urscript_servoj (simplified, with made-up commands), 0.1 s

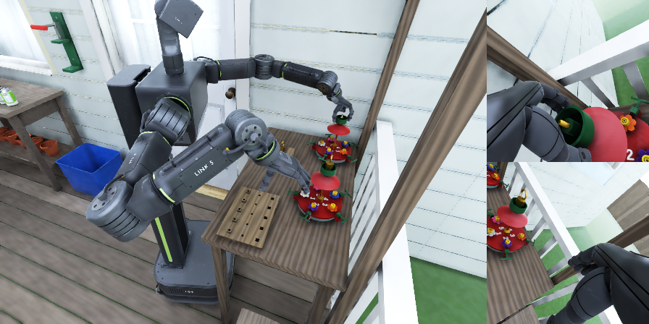R joints 140 98 -113 125 88 -81 19, 402 -380 340, 0 0 -100, 99 17 0, 81, tips 13 -10 103, 18 89 104, 3 90 105, -11 90 102, -24 88 86. L joints 88 30 -92 61 61 -60 52, 719 219 206, 2 -1 -100, -98 -21 -2, 54, tips 13 -6 104, 20 -72 105, 5 -72 105, -9 -34 50, -19 -34 45. Torso joints 768. Base. Camera 331 -835 774, -5 78 -62, 100 6 0
right: servoj([2.4514, 1.7132, -1.9751, 2.1850, 1.5409, -1.4103, 0.3345])
right: rq_move(0)
right: set_thumb([0.013, -0.010, 0.103])
right: set_index([0.018, 0.089, 0.104])
right: set_middle([0.003, 0.090, 0.105])
right: set_ring([-0.011, 0.090, 0.102])
right: set_little([-0.024, 0.088, 0.086])
left: servoj([1.5407, 0.5183, -1.6057, 1.0590, 1.0697, -1.0484, 0.9097])
left: rq_move(84)
left: set_thumb([0.013, -0.006, 0.104])
left: set_index([0.020, -0.072, 0.105])
left: set_middle([0.005, -0.072, 0.105])
left: set_ring([-0.009, -0.034, 0.050])
left: set_little([-0.019, -0.034, 0.045])
set_torso([0.768])
set_base([0.000, 0.000, 0.0000])

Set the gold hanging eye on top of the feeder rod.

right: servoj([2.4514, 1.7140, -1.9750, 2.1854, 1.5408, -1.4105, 0.3343])
left: servoj([1.5688, 0.5209, -1.5924, 1.0650, 1.0854, -1.0812, 0.8935])
left: set_middle([0.005, -0.073, 0.105])
left: set_ring([-0.009, -0.034, 0.054])
left: set_little([-0.018, -0.033, 0.048])
set_base([0.000, 0.000, 0.0004])
